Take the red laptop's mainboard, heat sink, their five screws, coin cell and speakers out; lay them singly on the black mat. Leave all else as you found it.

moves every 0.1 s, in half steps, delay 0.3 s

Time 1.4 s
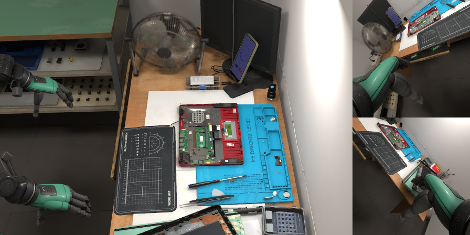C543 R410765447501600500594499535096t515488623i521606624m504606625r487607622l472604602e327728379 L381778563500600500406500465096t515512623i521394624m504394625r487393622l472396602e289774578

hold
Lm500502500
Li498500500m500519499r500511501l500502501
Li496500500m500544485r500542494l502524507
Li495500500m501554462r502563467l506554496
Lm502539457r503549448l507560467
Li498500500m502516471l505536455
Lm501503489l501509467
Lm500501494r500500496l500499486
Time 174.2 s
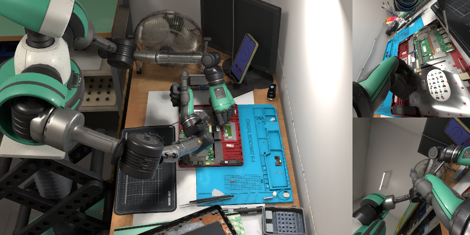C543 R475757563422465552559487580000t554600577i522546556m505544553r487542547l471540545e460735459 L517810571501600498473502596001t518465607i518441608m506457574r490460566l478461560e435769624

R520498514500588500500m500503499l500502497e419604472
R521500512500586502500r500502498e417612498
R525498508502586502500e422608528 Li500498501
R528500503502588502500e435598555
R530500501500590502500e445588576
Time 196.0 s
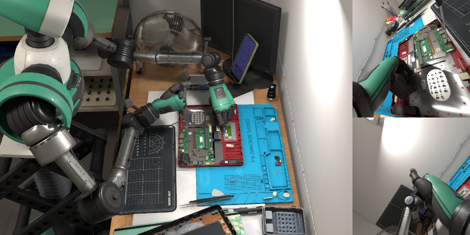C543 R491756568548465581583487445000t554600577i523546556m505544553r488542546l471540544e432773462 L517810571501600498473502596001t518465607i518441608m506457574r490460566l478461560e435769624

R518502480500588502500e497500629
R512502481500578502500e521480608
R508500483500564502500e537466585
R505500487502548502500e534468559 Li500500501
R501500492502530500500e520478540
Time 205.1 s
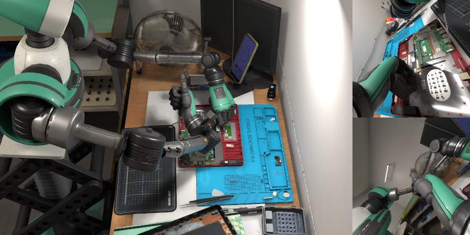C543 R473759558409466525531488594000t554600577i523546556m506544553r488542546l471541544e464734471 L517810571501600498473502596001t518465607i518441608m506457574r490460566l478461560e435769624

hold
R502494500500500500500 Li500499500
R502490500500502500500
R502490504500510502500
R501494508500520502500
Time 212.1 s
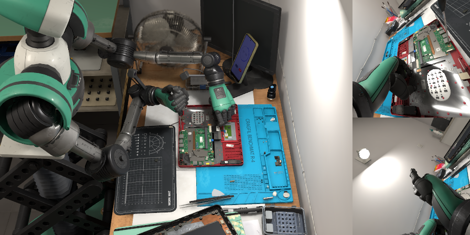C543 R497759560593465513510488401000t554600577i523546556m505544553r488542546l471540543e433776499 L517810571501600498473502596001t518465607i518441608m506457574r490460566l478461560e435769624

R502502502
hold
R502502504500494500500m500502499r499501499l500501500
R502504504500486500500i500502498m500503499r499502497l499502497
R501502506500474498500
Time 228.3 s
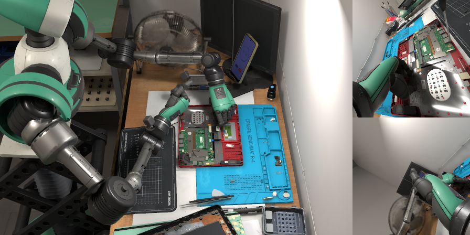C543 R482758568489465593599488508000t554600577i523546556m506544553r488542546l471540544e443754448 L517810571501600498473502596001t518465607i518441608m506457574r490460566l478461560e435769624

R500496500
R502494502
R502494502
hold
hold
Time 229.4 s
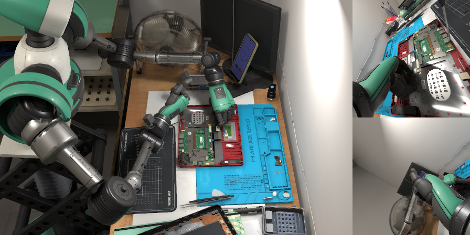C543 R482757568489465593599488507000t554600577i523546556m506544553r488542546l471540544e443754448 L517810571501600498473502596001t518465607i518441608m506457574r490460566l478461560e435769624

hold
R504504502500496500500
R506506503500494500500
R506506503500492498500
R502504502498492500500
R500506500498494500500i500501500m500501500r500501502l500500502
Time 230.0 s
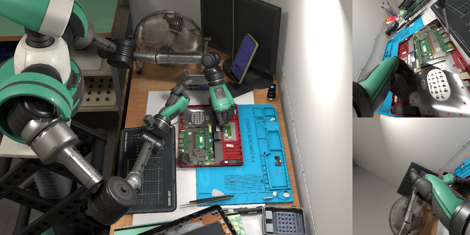C543 R482758568488464593599488508000t554600577i523546556m506544553r488542546l471540544e443754448 L517810571501600498473502596001t518465607i518441608m506457574r490460566l478461560e435769624

R500506498500496500500
R500506500500496500500
R500508500500494500500l500500501
hold
R502506500l500501501
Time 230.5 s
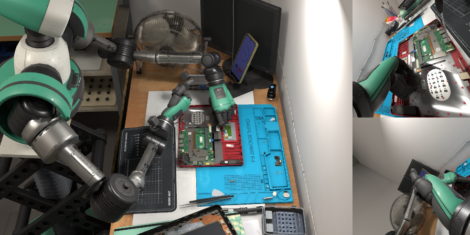C543 R482759569482465592598487514000t554600577i523546557m506544554r488542548l471540545e445752448 L517810571501600498473502596001t518465607i518441608m506457574r490460566l478461560e435769624

Ri500502498m500502498r500501497l499501499
Rr500502497l499502496
hold
R502502500
R502498500502502502500
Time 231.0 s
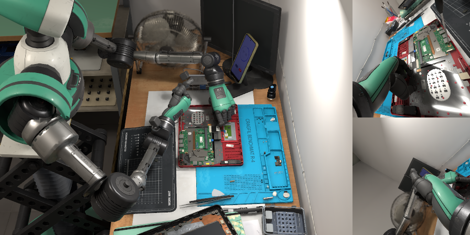C543 R482759569480466592598486517000t554600577i523547557m506545553r488542547l471540546e446751448 L517810571501600498473502596001t518465607i518441608m506457574r490460566l478461560e435769624

R504496500502508502500
R506496499502514500500
R506496499502518500500l500501499
R504498500500516502500i501501499
R502500500500506502500
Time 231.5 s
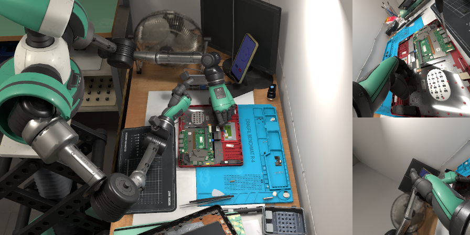C543 R483758569483465592598487513000t554600577i522546556m506544553r488542546l471540543e444753448 L517810571501600498473502596001t518465607i518441608m506457574r490460566l478461560e435769624

R500502500500496500500
R498504500500492500500 Li500500501
R500504500500492500500
R500504500500492500500
R500504500500492500500
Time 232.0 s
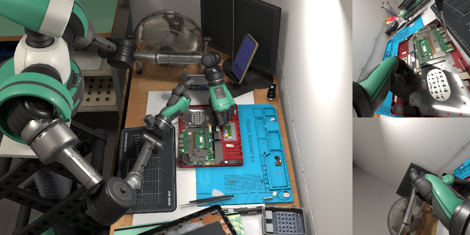C543 R483758569488465593599487507000t554600577i523546556m506544553r488542546l471540544e443755448 L517810571501600498473502596001t518465607i518441608m506457574r490460566l478461560e435769624

R500504500500494500500i500501500m499501500r500501502l500500502
R500506500500494500500
R500508500500494500500i500501499
Ri500501499l500501501
R500508500500498502500i500502498m500502499r499502498l500501499
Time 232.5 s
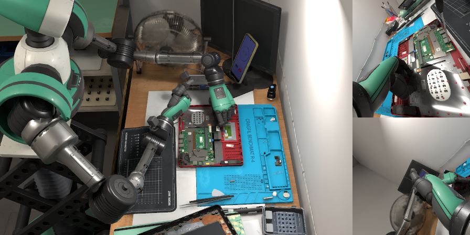C543 R482759568483465592598487513000t554600577i523546556m505544553r488542547l471540544e444753448 L517810571501600498473502596001t518465607i518441608m506457574r490460566l478461560e435769624

Rm500503499r499502497l499502497
hold
hold
hold
R502506500
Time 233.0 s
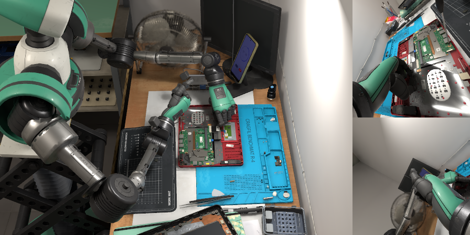C543 R482759568480466592598487516000t554600577i523546556m505544553r487542547l471540544e445752448 L517810571501600498473502596001t518465607i518441608m506457574r490460566l478461560e435769624

R502504500
R502504500502498502500
R500502500502492502500
R500502498502486502500
R498502496500478500500 Li500499501
R496502496500474500500 Li499499501
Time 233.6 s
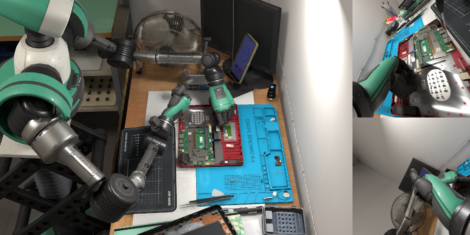C543 R482759569479465591598487517000t554600577i523546556m505545553r487542546l471540544e446751448 L517810571501600498473502596001t518465607i518441608m506457574r490460566l478461560e435769624

R496502496500470500500
R496502496502470500500
R496502496500470500500
R496502496500470502500
R498502496500470502500
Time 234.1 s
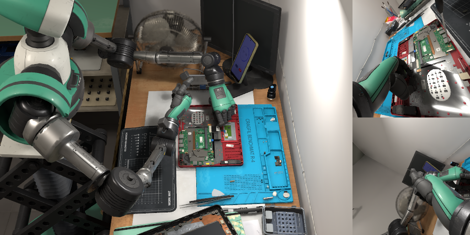C543 R480758568461465585592487537000t554600577i523546556m505545553r487542546l471540544e451744450 L517810571501600498473502596001t518465607i518441608m506457574r490460566l478461560e435769624

R497502494502470500500
R497502494502470500500
R497500494502472500500
R498500496500476500500
R500502498500482500500
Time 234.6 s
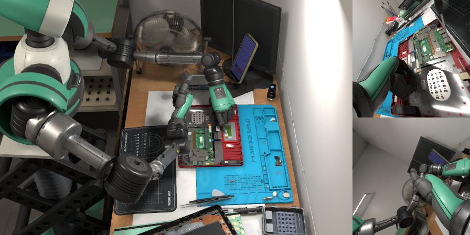C543 R478758566442465574581487557000t554600577i523546556m505545553r487542546l471540544e456739453 L517810571501600498473502596001t518465607i518441608m506457574r490460566l478461560e435769624

hold
hold
hold
R502500500
hold
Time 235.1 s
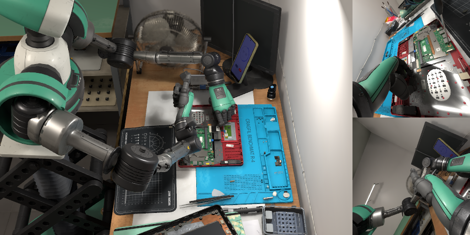C543 R477758565430466563569488571000t554600577i523546556m505545553r487542546l471540544e459735458 L517810571501600498473502596001t518465607i518441608m506457574r490460566l478461560e435769624

hold
R500500500
R500498500
Rm500502499
R502498500l500501499
R502498500
R502496500
hold
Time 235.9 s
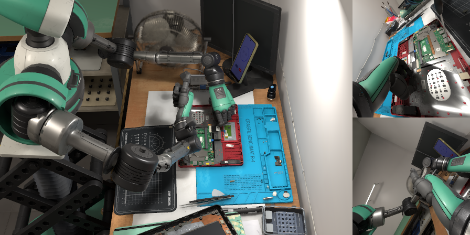C543 R477758565430465563570487571000t554600577i523546556m505544553r487542546l471540543e459735458 L517810571501600498473502596001t518465607i518441608m506457574r490460566l478461560e435769624

R502496500
R502496500
R500494500
R500494500
hold
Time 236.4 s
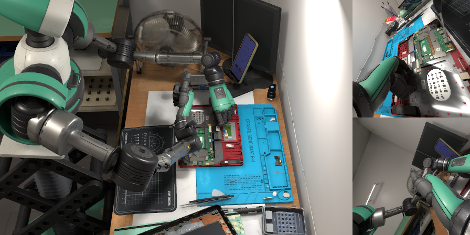C543 R477757564430465562570487571000t554600577i523546556m505544553r487542546l471540543e459735457 L517810571501600498473502596001t518465607i518441608m506457574r490460566l478461560e435769624

R502498502
hold
hold
R502498500
R502496500500502500500
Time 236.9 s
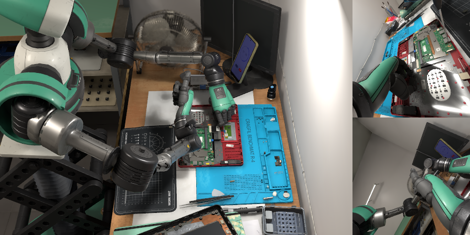C543 R477756565430465562570487571000t554600577i523546556m505544553r487542546l471540543e459735457 L517810571501600498473502596001t518465607i518441608m506457574r490460566l478461560e435769624

R502498502500510500500
R501500506500520498500
R503500510500536498500
R509500511500554498500
R513500513500570500500i500501500m500501500r500501502l500500502e442570460
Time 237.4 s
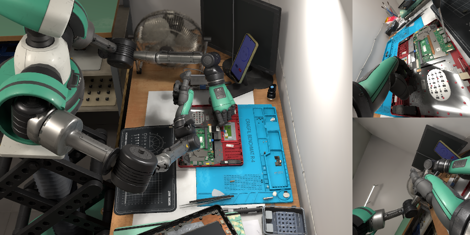C543 R477756565434466567574487566000t554600577i523546556m505544553r487542546l471540543e458736455 L517810571501600498473502596001t518465607i518441608m506457574r490460566l478461560e435769624

R518500514500580500500i500501499e429592473
R519502512500582500500r500501501e421606496
R523502510498584500500i500501499l500501501e424608522
R527500505498588500500i500502499m500503499r500502498l500502497e434600547
R530502503500592502500e447594574
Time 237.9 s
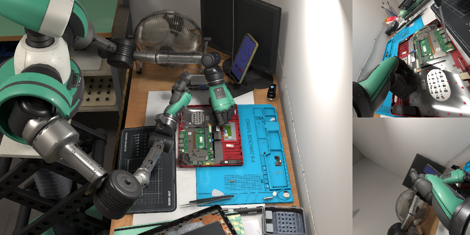C543 R481756569476466591597486520000t554600577i523546556m505544553r487542548l471540545e447748448 L517810571501600498473502596001t518465607i518441608m506457574r490460566l478461560e435769624

R532504497500594502500e455586597
R531506493500594502500e459574615
R529504487500594502500e463560628
R526502483502594502500e470542640
R522502480502594502500e476524643
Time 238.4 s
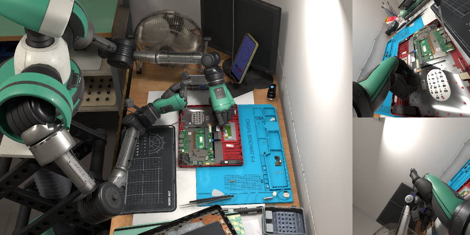C543 R492757569551467579580485442000t554600577i523546556m505545553r488542547l471541543e430776466 L517810571501600498473502596001t518465607i518441608m506457574r490460566l478461560e435769624

R518502478502592502500e492502641
R512502481502584502500e520478621
R508500483502572502500e544460596
R505500485502556502500e539462570
R503498488500538500500e511478551
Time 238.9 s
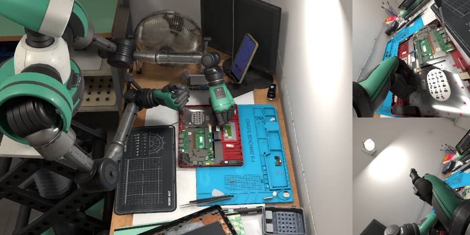C543 R498757562592467520517485402000t554600577i523546556m505545553r488542547l471541543e427780498 L517810571501600498473502596001t518465607i518441608m506457574r490460566l478461560e435769624

R501500494500518500500r500502499
R500502500500500500500m500502499
R498504504502488500500e504502483
R501504506500484500500
R502502504500488500500e510500483
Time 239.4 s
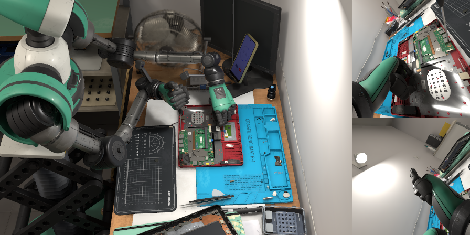C543 R498757558594467495489486402000t554600577i523546556m505545553r488542547l471541543e431775508 L517810571501600498473502596001t518465607i518441608m506457574r490460566l478461560e435769624

R500502502
hold
hold
R500502500500498500500
R500506500500494500500
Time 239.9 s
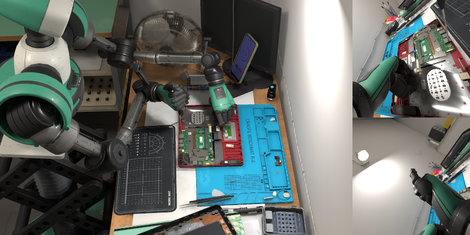C543 R498758559594467502497486401000t554600577i523546556m505544553r488542546l471541543e432775505 L517810571501600498473502596001t518465607i518441608m506457574r490460566l478461560e435769624

R500506500500492500500
R500504502500492500500 Li500499502
R500504504
R500504502500496502500
R500506502500494502500
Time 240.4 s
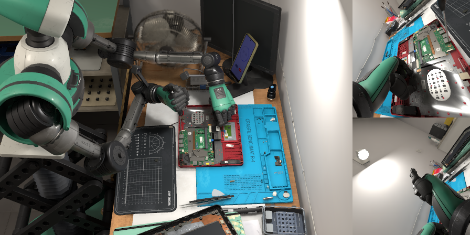C543 R498759560594467506502486401000t554600577i523546556m505544553r488542546l471541543e432776503 L517810571501600498473502596001t518465607i518441608m506457574r490460566l478461560e435769624

R500506502500494500500i500501500m500501500r500501502l500500502
Ri500501499 Li499499501
Rr500501501
Rl500501501
Ri501502498m500503499r500502497l499502497
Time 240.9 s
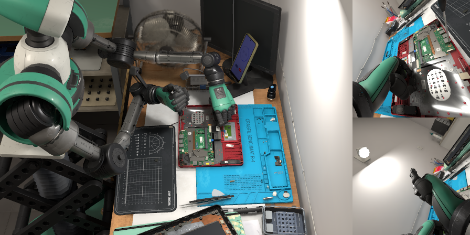C543 R498759560594468510506486401000t554600577i523546557m505544553r488542548l471540545e432776502 L517810571501600498473502596001t518465607i518441608m506457574r490460566l478461560e435769624

R502504498
R502498498
R502494498i500502499l500501499
R504492498500508498500e511492509 Li500499500
R504494498500516498500m500502499e514486521
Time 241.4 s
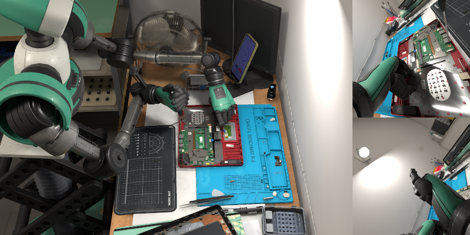C543 R498759560594468510506486401000t554600577i523546556m505544553r488542546l471541544e432776501 L517810571501600498473502596001t518465607i518441608m506457574r490460566l478461560e435769624

R504498498500518500500
R502500498500514502500
R502500498500506500500
R500502500500496500500 Li499499502
R502504502500492500500
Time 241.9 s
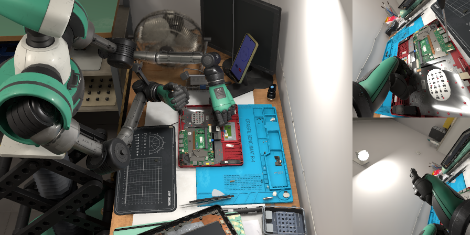C543 R498758559595467501496486401000t554600577i523546556m505544553r488542546l471541543e433775505 L517810571501600498473502596001t518465607i518441607m506457574r490460566l478461560e435769624

R500504504500492500500
R500504504500492500500e505500489
R500504502500492500500
R502504502500494500500
R502504502500494500500
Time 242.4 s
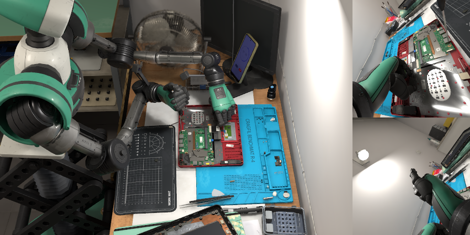C543 R498759560594467505500486401000t554600577i523546556m505544553r488542546l471541543e433775504 L517810571501600498473502596001t518465607i518441608m506457574r490460566l478461560e435769624

R500504502500494502500
Ri500501500m500501500r500501502l500500502
R500504500500498500500i500501499
hold
Ri500501499l500501501
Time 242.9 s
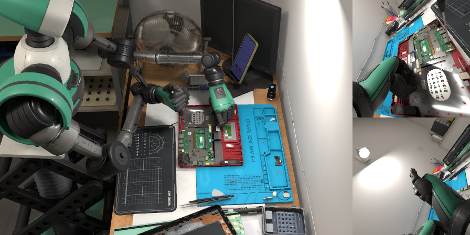C543 R498759560594468509505486401000t554600577i523546556m505544553r488542547l471540544e434775502 L517810571501600498473502596001t518465607i518441608m506457574r490460566l478461560e435769624

Ri500502498m500502499r499502497l500501499
Rl499502497
R502502500
hold
R502502502500494500500l500501499
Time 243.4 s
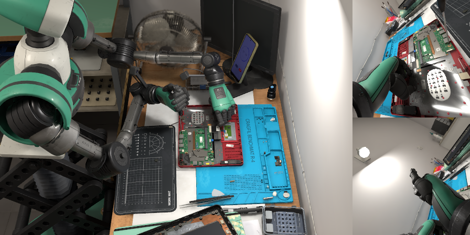C543 R498759561594468510506486401000t554600577i523546556m505544553r487542547l471541544e434775501 L517810571501600498473502596001t518465607i518441608m506457574r490460566l478461560e435769624

R500502504500488500500
R499502506500480498500
R499500506500474498500
R497502506500470500500
R497502506500470500500
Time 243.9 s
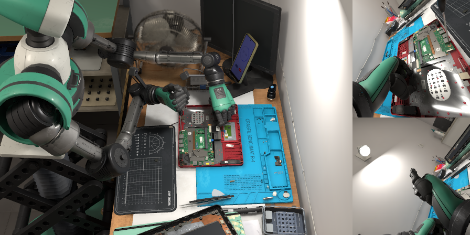C543 R498759561594468515511486402000t554600577i523546556m505544553r487542546l471541544e434776500 L517810571501600498473502596001t518465607i518441608m506457574r490460566l478461560e435769624

R497500506500470498500
R497500508500470498500
R495502509500470500500
R495502507500470500500
R494502505500470498500
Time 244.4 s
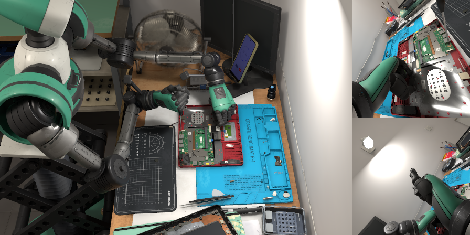C543 R497759564587468538536486408000t554600577i523546556m505544553r487542546l471540543e434777490 L517810571501600498473502596001t518465607i518441608m506457574r490460566l478461560e435769624

R494500505500470498500
R496502504500476500500
R498502502500482500500
hold
R500502500500496498500
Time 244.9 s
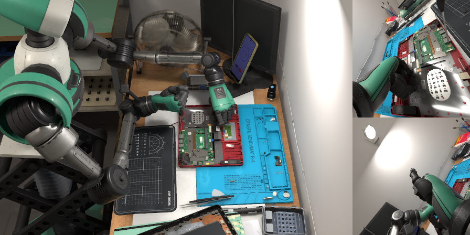C543 R495759567573468560559486421000t554600577i523546556m505544553r487542546l471540543e435775477 L517810571501600498473502596001t518465607i518441608m506457574r490460566l478461560e435769624

hold
hold
R502500500500500500500
hold
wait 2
R502498500
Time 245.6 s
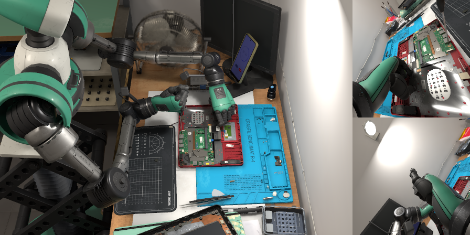C543 R494759567570468563563486423000t554600577i523546556m505544553r487542546l471540543e435775475 L517810571501600498473502596001t518465607i518441608m506457574r490460566l478461560e435769624

Li500500501
R502498500
R502498500
R500496500
hold
R502496500
R502496500
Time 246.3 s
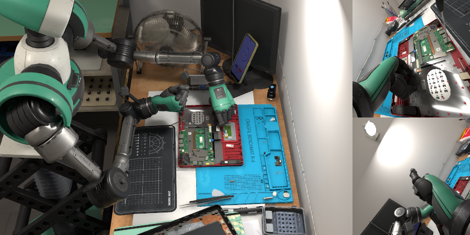C543 R494759567570467563563486423000t554600577i523546556m505544553r487542546l471540543e435775475 L517810571501600498473502596001t518465607i518442608m506457574r490460566l478461560e435769624

R502494500
R500494500 Li500499501
hold
hold
R502500502 Li499499501
